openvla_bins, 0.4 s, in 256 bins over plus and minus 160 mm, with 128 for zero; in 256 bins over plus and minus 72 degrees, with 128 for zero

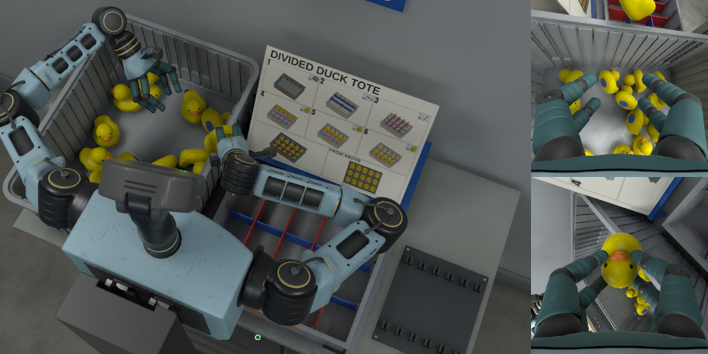R -84 -77 1597, -15 -33 93, 13 93 35, 25, tips 19 -21 130, 19 20 131, -19 21 131, -19 -22 131. L -244 -191 1672, 50 74 46, -47 67 -57, 53, tips 18 35 131, 19 -35 131, -19 -34 131, -19 33 131. Base. Camera 1699, -1 -41 -91

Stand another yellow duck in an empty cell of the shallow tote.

182 161 144 105 127 206 24 128 128 128 128 128 128 128 128 128 128 128 128 140 101 187 160 143 163 120 128 128 128 128 128 128 128 128 128 128 128 128 128 128 128
